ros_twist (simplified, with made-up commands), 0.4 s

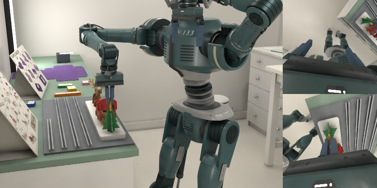R 375 -136 162, 0 0 -100, 92 -40 0, 6. L 237 166 431, 0 0 -100, 0 -100 0, 110. Base. Camera 1205 1122 620, -60 -75 -27, -78 62 -1

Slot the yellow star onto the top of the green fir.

right_twist: {linear: {x: 0.000, y: 0.000, z: -0.002}, angular: {x: 0.00, y: 0.00, z: -0.02}}
right_gripper: {position: 0.022}
left_twist: {linear: {x: 0.000, y: 0.000, z: 0.000}, angular: {x: 0.00, y: 0.00, z: 0.00}}
left_gripper: {position: 0.110}
cmd_vel: {linear: {x: 0.000, y: 0.000}, angular: {z: 0.000}}
